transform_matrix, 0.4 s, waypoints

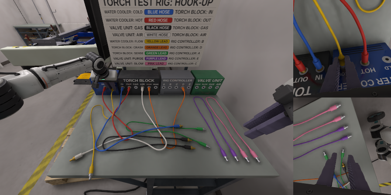R 338 -341 182, 11 17 -98, -85 53 0, 27. L 728 203 76, 47 -1 -88, 3 100 0, 14. Base. Head -2 41. Camera 154 -2 485, 76 -2 -65, -3 -100 0
right matrix: -0.523 -0.845 0.110 0.338 -0.828 0.535 0.167 -0.341 -0.200 -0.003 -0.980 0.182; gripper: 0.027
left matrix: -0.884 0.030 0.466 0.728 0.027 1.000 -0.013 0.203 -0.466 0.001 -0.885 0.076; gripper: 0.014
base: 0.000 0.000 0.000
head: -0.027 0.710

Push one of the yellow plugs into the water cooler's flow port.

right matrix: -0.523 -0.845 0.109 0.339 -0.828 0.535 0.167 -0.341 -0.200 -0.003 -0.980 0.181
left matrix: -0.886 0.031 0.463 0.727 0.028 1.000 -0.013 0.203 -0.463 0.001 -0.886 0.075; gripper: 0.000
